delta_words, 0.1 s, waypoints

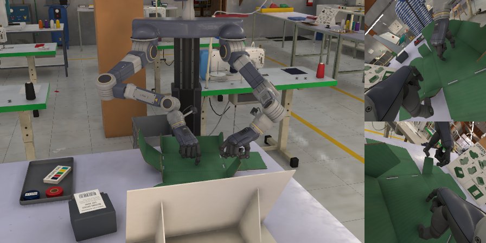R 33 719 1424, 0 100 -2, 60 -1 -80, 42, tips 10 9 119, 15 87 121, 7 43 74, -10 40 66, -21 39 60. L 193 669 1321, -15 99 -4, 96 15 23, 28, tips 15 -18 106, 16 -78 107, 6 -43 74, -10 -40 66, -21 -39 60. Base. Camera 732, 0 36 93, 100 0 0

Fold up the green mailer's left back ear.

R left 1 down 14 away 2 tipaway 1 open 4t501498501i502504500m500500500r500500500l501500499 L left 20 up 6 away 1 tipaway 0 close 3t501499500i500503500m500500499r500500500l499500499 B500500500
